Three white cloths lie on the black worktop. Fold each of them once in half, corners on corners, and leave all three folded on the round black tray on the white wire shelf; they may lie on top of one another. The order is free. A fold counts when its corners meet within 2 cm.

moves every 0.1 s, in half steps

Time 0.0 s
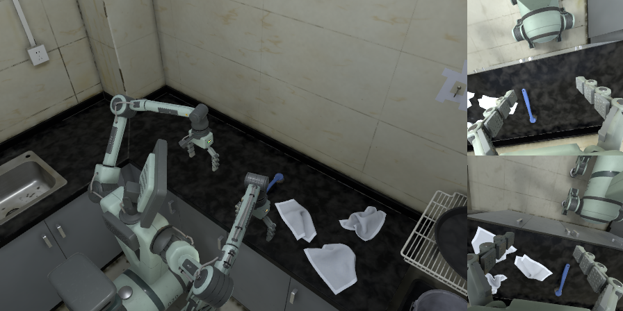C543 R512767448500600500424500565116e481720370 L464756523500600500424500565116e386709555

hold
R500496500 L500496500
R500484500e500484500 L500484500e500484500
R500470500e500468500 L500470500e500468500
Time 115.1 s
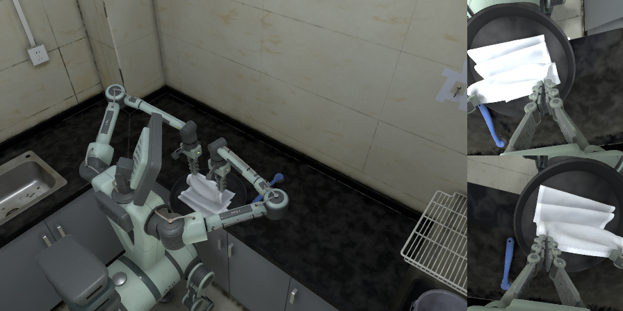C543 R479796523501600501424500565003e530741454 L448797550500600501424500565002e371715582

R479536473482500515500 L477536472483502516500
R482528480485500512500 L482528480485502512500
R488516488 L490516489491500506500
hold
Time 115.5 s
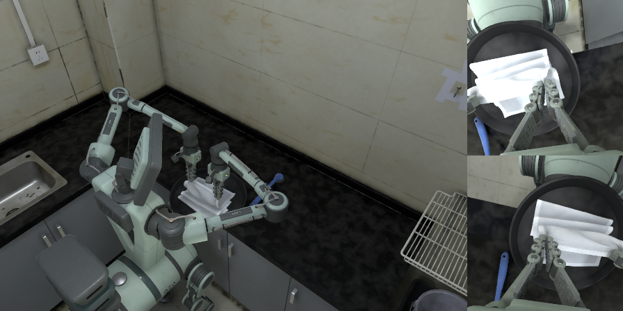C543 R476801520494600492424500565003e529745455 L445802546493599492424500565002e373719583

R500500500499500502500 L498500499
L500500500
R500500500
hold
hold
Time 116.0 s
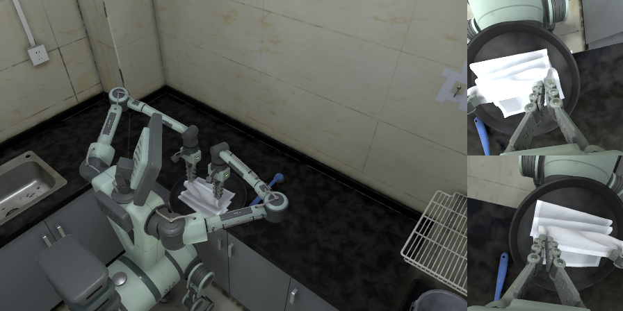C543 R476801520493599492424500565003e529745455 L445802546493599492424500565002e373719583

R508506517505496496500 L504506512504496498500
R517512537509490494500 L507512523509490494500
R522518549510486492500 L509518531511486490500
R525520551512486491500 L511520535512486491500
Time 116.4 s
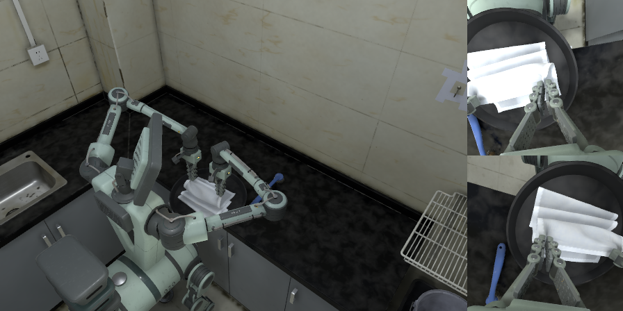C543 R479804526497600497420500560003e529746458 L446804551498600497420500560002e372720584

R526526549510488492500 L513524536509488494500
R523530542506490494500 L514530534505490496500
R521534534 L513536532e508512502
R521536527500498500500 L513536529500498500500
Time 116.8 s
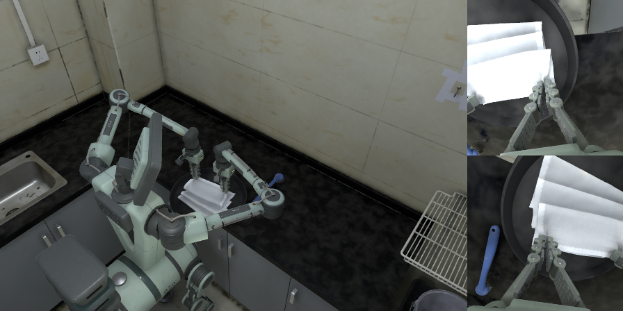C543 R484810536501600501416500554003e527749462 L449811558501600501416500554002e373723584

R519534523499500502500e494508513 L512534526
R516530519499500502519 L510530522499500502519
R510516511 L504518512
R504506500 L500506504
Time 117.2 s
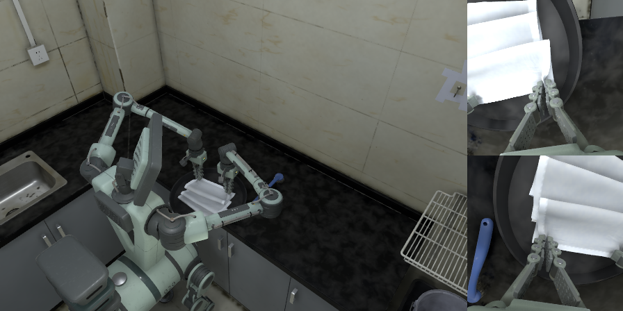C543 R488817540500600500415500553003e526751464 L452817563500600500416500554006e375726585

hold
hold
hold
R502498501500500500512 L500498500500500500512
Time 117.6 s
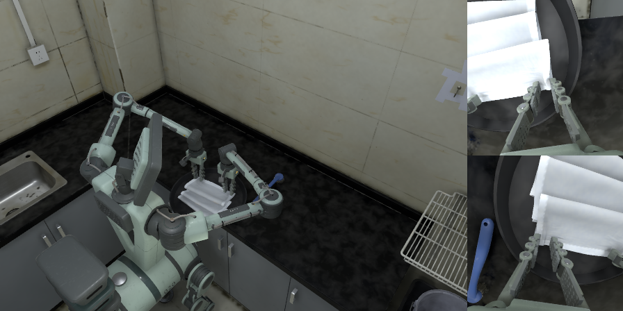C543 R488817540500600500415500553022e526751464 L451817563500600500416500554022e375726585

R506498499 L496498502
R509496494500500500513 L491496506500500500513
R512488491 L486488508
R512476491 L486478508
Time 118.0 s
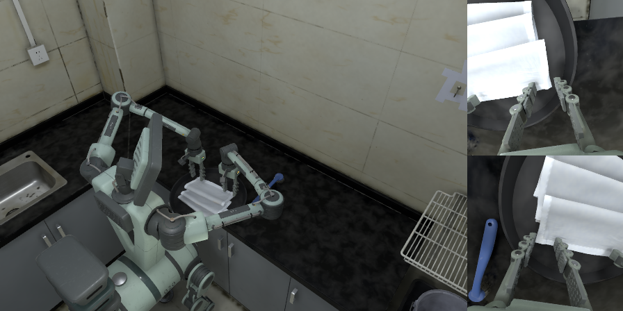C543 R490815539500600500415500553040e527750462 L450816564500600500416500554040e372726585

R512460491 L488460509
R510450492 L489448507
R507446497 L493446503
R504452498 L499452502e491478495
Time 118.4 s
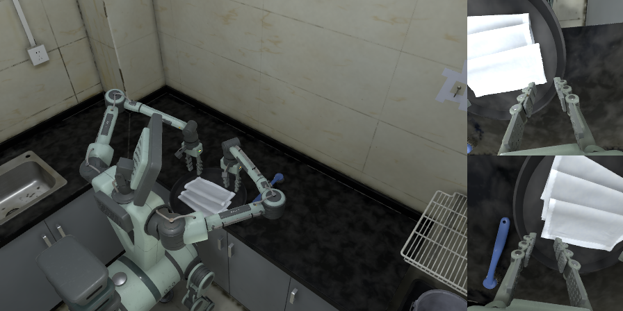C543 R492805537500600501415500553040e528746460 L447805565500600501416500554040e367722584

R503472499 L500472500e496480495
hold
hold
hold
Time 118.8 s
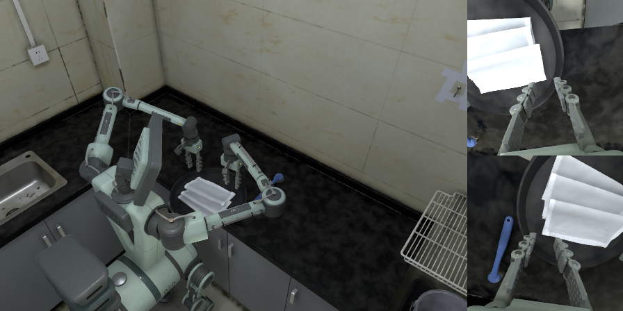C543 R492801537500600500415500553040e528744460 L447802565500600500416500554040e367719584

R519500488504492490500 L483492513501500498500
R542498474510480480500 L463482526502502497500
R565496460513468471500 L443470540505506496500
R583494450516462463503e521482409 L430462549508508495500
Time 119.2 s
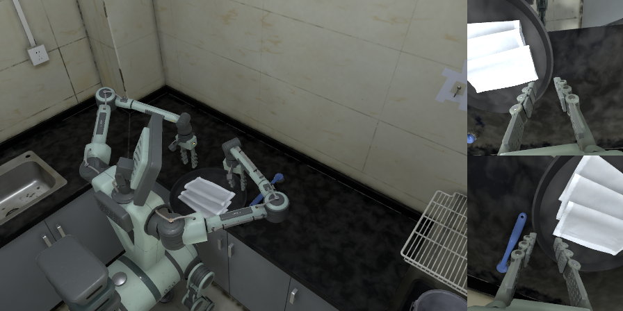C543 R501801532513599508409509541040e530743451 L440798571502600502417501556040e356720583

R591496443515458457500 L423458556508508495500
R594496443510458452504 L417458559508508495500
R594498443507460450500 L416458561508508495500e396518471
R596496444504460448505 L416458561508508495500e403520466
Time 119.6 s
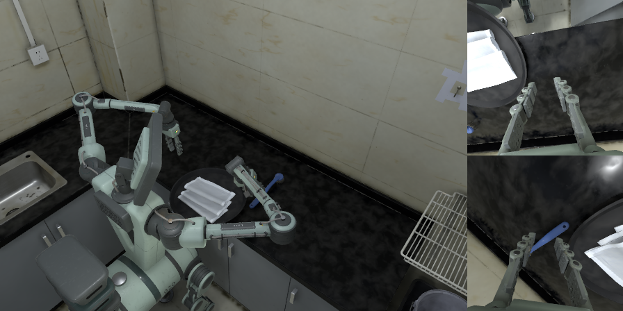C543 R521800519541588525409539514044e533742427 L422789583508599508421501561040e332723579

R596496444502462447500 L420458557508506498500
R596498444501466444500 L428464552508506498500
R594502443498468442500 L444472541506504499500
R585500446498470442500 L462480528504504500500
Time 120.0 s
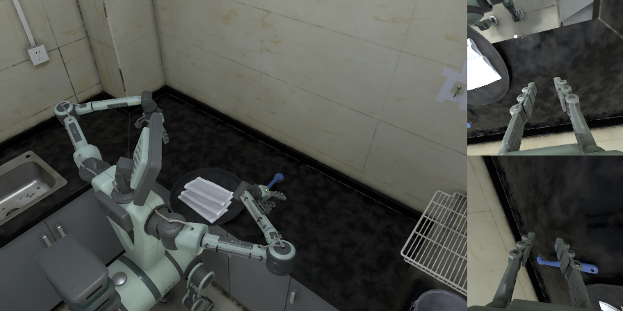C543 R542800507564565540432573491046e529745402 L407781594511599512423501564040e316729572

R556502455501468444500 L482490515
R522504464505464447503 L494498506502500501500
R470506479512458453503
R425508496519456465503
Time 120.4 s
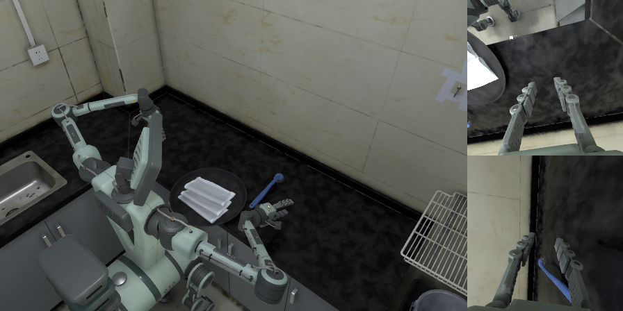C543 R547801499570536562469593481046e520748383 L404779596511598513424500565040e314730571

R398508510525458471503
R386510514528460473500
R374510510526460476500
R374506498524460480500
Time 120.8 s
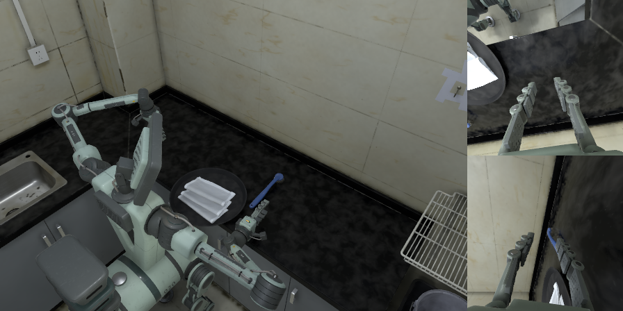C543 R522804500552509585493600494049e519752383 L404779596511598513424500565040e314730571

R375502482518460485500
R378502465511460493500
R383500454509458496500
R386500449511458497500
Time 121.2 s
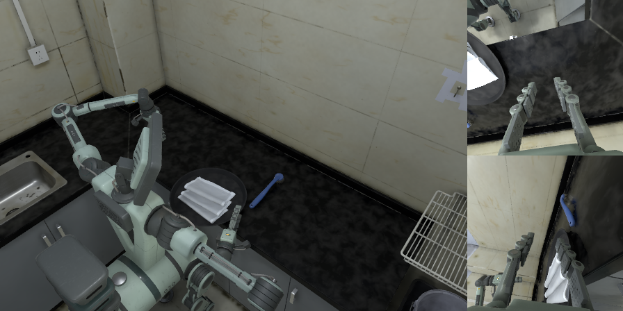C543 R495804493525497597500600503049e516752379 L404779596511598513424500565040e314730571

R386502449513460498500
R389504451515462498500
R416526465509472496500e506528513
R447554484498484499500e511542523
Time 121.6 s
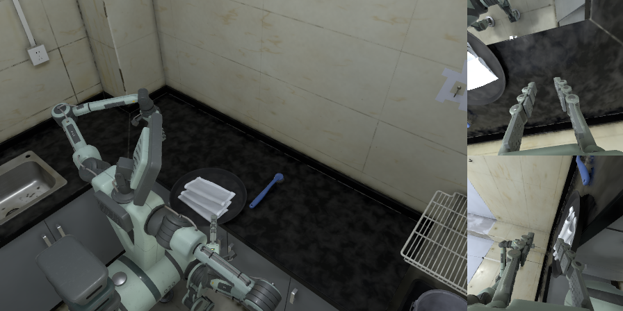C543 R472807483499489599500599511049e515754378 L404779596511598513424500565040e314730571

R468572499488492500500e509548527
R480576506483496497500e508544529
R487560520485500498500
R496528530
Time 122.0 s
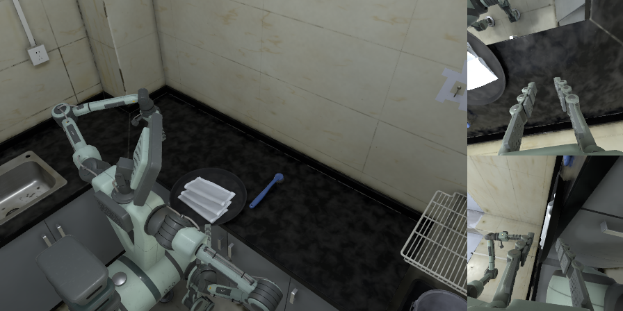C543 R466822484496498600500600502049e517764384 L404779596511598513424500565040e314731571

R499508521497500501500
hold
hold
hold
hold
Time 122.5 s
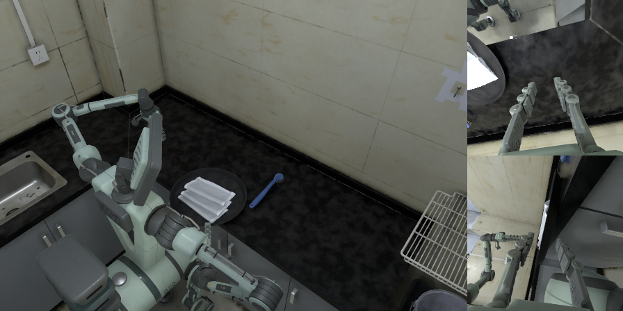C543 R466823487496499600500600501049e518766386 L404779596511598513424500565040e314730571

R501500517500498500500
R504500535498494499500
R506500544498492499500
R504502543500494500500
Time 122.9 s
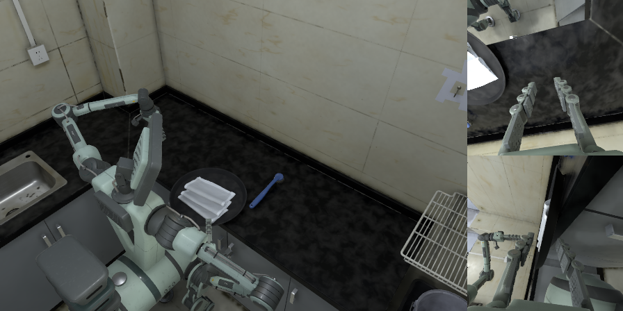C543 R467823493492500600501600500049e519767388 L404779596511598513424500565040e314730571

R504502540499494502500
R505502534
R505500519498498499500
hold
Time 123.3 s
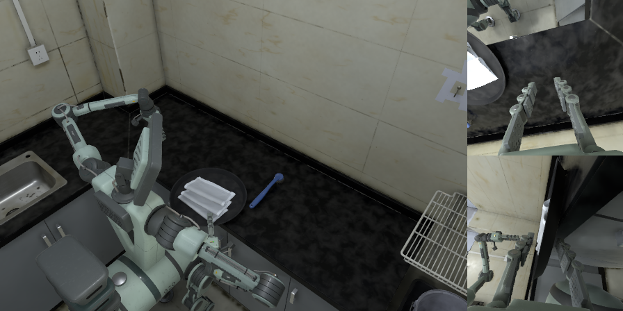C543 R468823500489500599500600500049e520769392 L404779596511598513424500565040e314730571

hold
R498500499500500500468
hold
hold
hold
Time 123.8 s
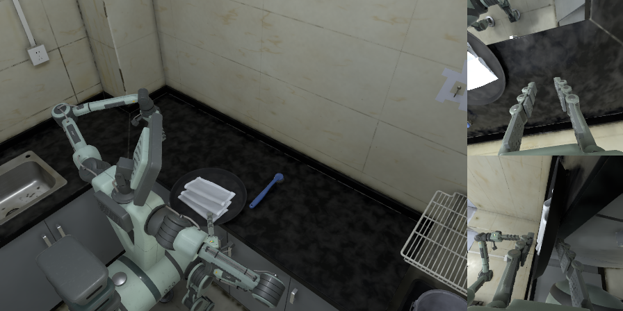C543 R468823500489501599500600499047e520769392 L404779596511598513424500565040e314730571

hold
hold
hold
hold
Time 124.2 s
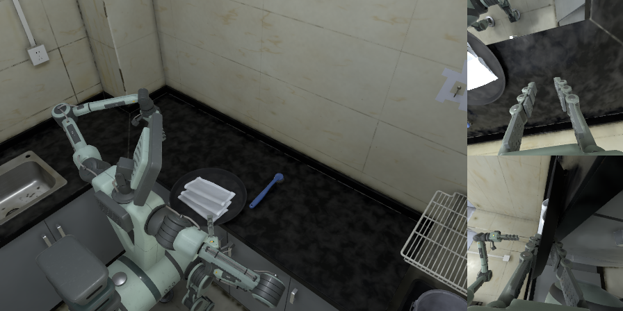C543 R468824500489502599500600498021e520769392 L404779596511598513424500565040e314731571

hold
hold
hold
hold
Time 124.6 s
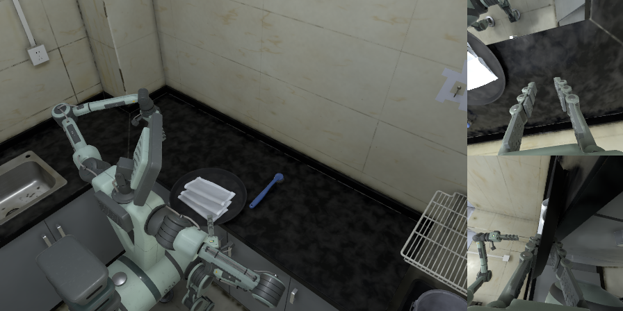C543 R468823500489502599500600498021e520768391 L404779596511598513424500565040e314730571

hold
R501496503
hold
R500496500
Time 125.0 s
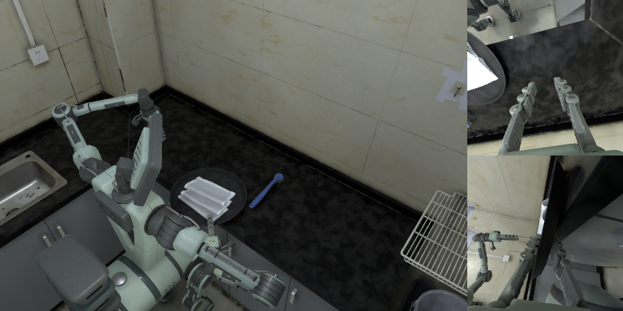C543 R468823500488502599500600498021e520768391 L404779596511598513424500565040e314730571

hold
hold
R504478500
R509456501506500501500
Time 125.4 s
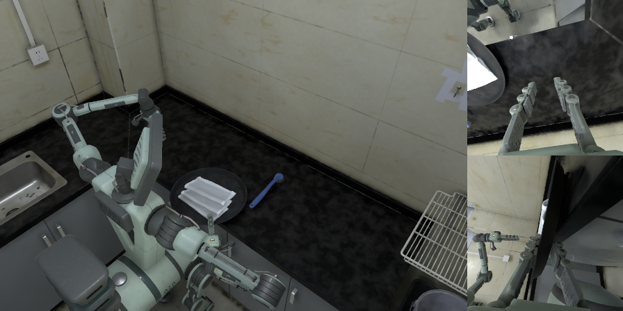C543 R468820500488503599500600497021e520767390 L404779596511598513424500565040e314731571

R519436500509502501500
R533430499507508500500
R566440500506518499500
R589456501504526500500
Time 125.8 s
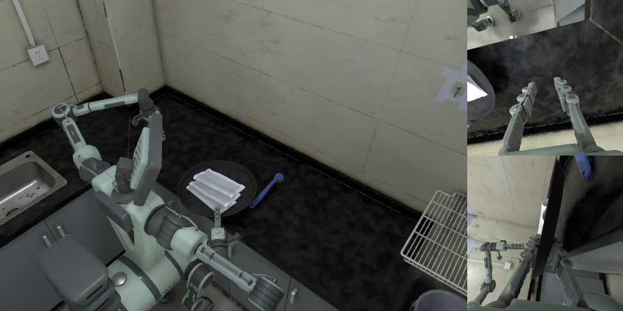C543 R479808500498504600500600496021e517756381 L404779596511598513424500565040e314730571

R602464502504530500500
R603464500507532500500
R604462498508532498500
R604460496508532498500
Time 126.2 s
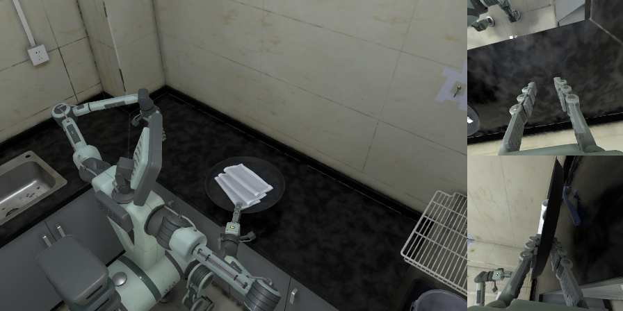C543 R502800499522504597499600496021e514749376 L404779596511598513424500565040e314730571

R599454488503530499500
R597448480499530502500
R595444476497532501500
R593444475499534497500e474484474
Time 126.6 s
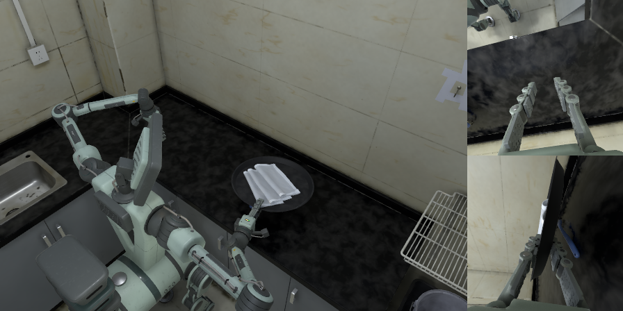C543 R523790495545510589495599491021e508741368 L404779596511598513424500565040e314730571

R593444475502534497500
R595444476505532496500 L500498500
R593446475506532494500
R595446476508534491500
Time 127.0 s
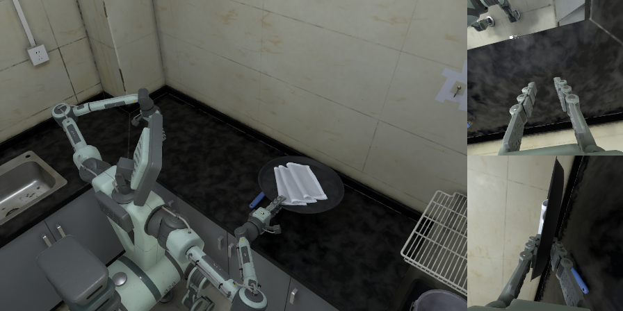C543 R543779489566511574493599491021e504739365 L404779596511598513424500565040e315731571

R595444476512534488500
R593444475513530487500
R593446471510530487500
R591448467508530491500
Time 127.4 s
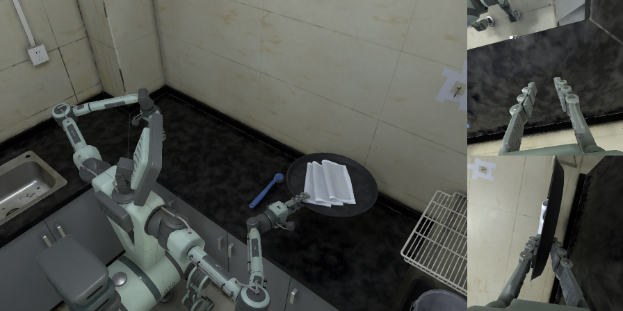C543 R564768483583504555497600497021e506741367 L404779596511598513424500565040e315731571

R590448461507530493500
R587448457504530493500
R585448454501532494500
R584448451501532494500
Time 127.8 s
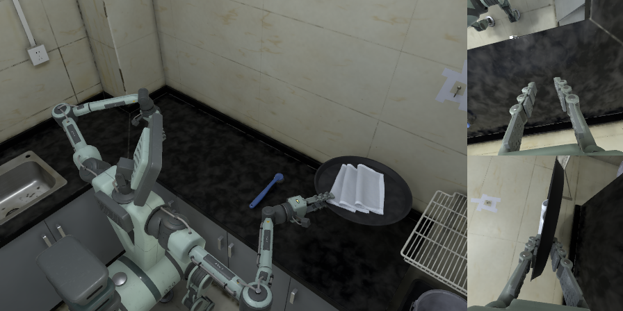C543 R584757473594504533496600498021e509742370 L404779596511598513424500565040e315731571

R584450451502530492500
R587452450505530489500
R589462454503532488500
R593476456501532491500
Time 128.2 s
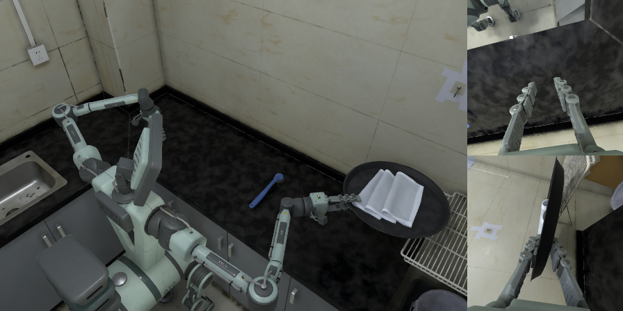C543 R603749462600501509499600499021e514744375 L404779596511598513424500565040e315731571

R594494462501532494500
R596506465500530496500e538514556
R598516471499528494500e539512562
R595518472499528494500
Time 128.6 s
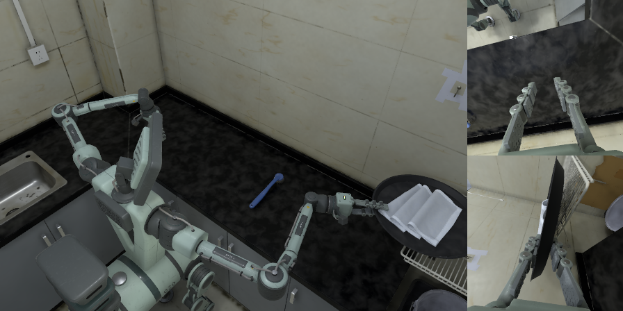C543 R625752455599502485498600500021e522748388 L404780596511598513424500565040e314730571

R580518477498526492500
R568514481498520492500
R551516486498514492500
R534518490498508492500
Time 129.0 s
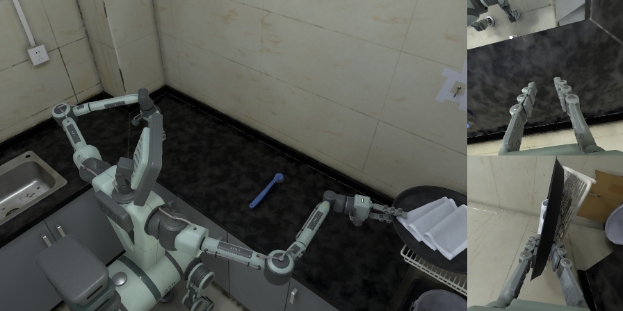C543 R639756450595501469499600501021e528751401 L404779596511598513424500565040e314730571

R517524496497504493500
R506526499498502496500
R501528503498500499500
R499524502
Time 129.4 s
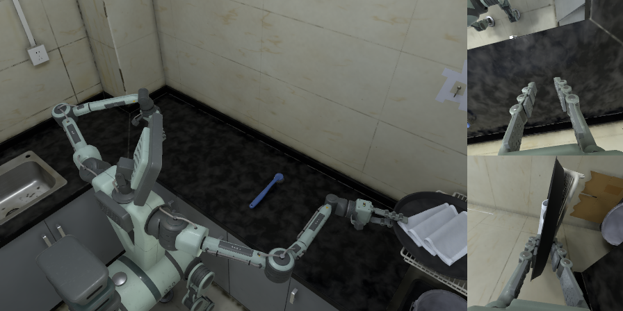C543 R641762450595502468498600501021e529753404 L404779596511598513424500565040e314730571

R498512499
R498502499497500493500
hold
hold
hold
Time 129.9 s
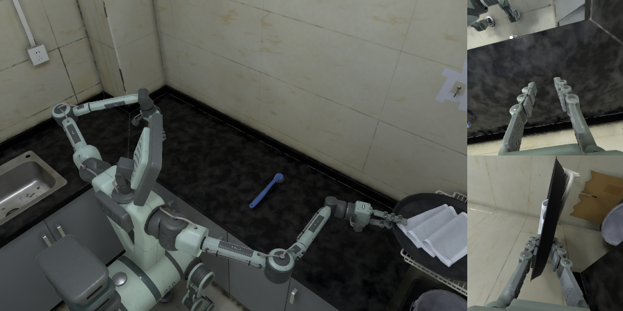C543 R641764450595501468499600500020e529754404 L404779596511598513424500565040e315730571

R499496502499500494500
R499498502499500497523
hold
hold
hold
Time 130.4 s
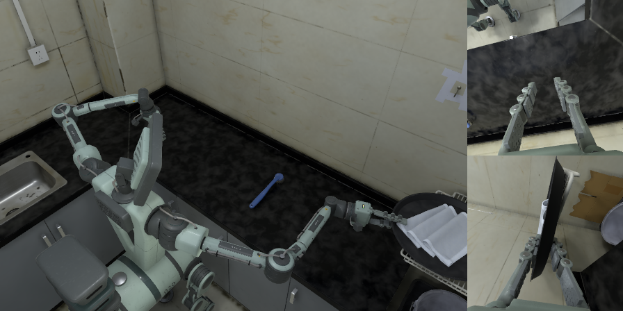C543 R641763450595501468499600500023e529754404 L404779596511598513424500565040e315730571

hold
hold
hold
hold
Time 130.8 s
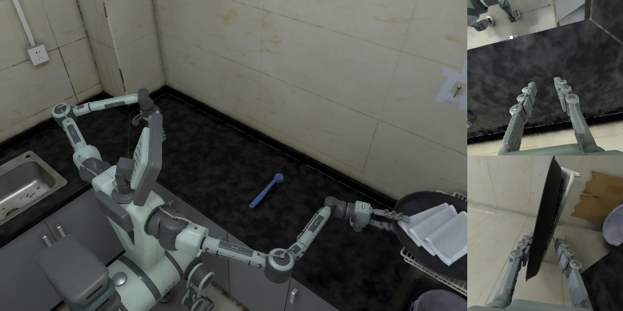C543 R641764450595500468500600499044e529754404 L404779596511598513424500565040e315730571

R485498505
R459498513
R434496523496500502500
R418498530491500506497e494490480
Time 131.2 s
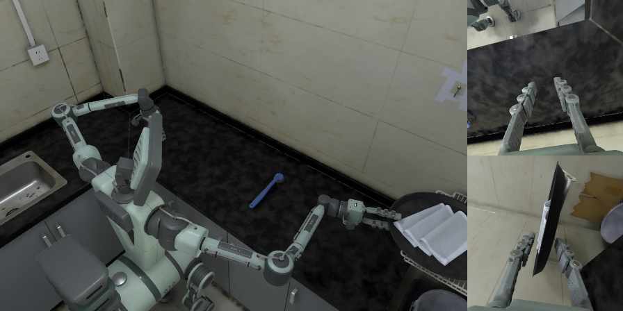C543 R632763453595500469500600499044e528754402 L404779596511598513424500565040e315730571

R434498527477500514491e497486489
R471496520458500526500
R497496517444500534483
R504494517440498536500
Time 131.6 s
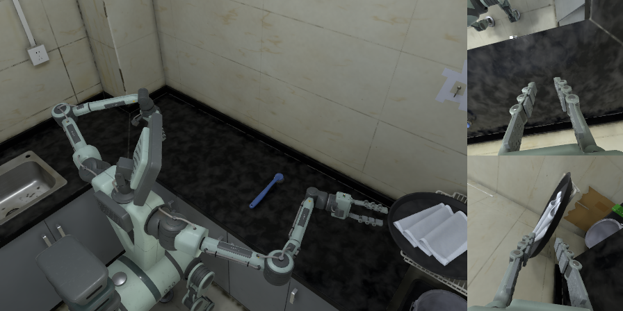C543 R624762458594507468483594471040e528751402 L404779596511598513424500565040e315730571

R504494517442496537481
R505494515443494535500
R505494515443490535493
R505492515443488535500
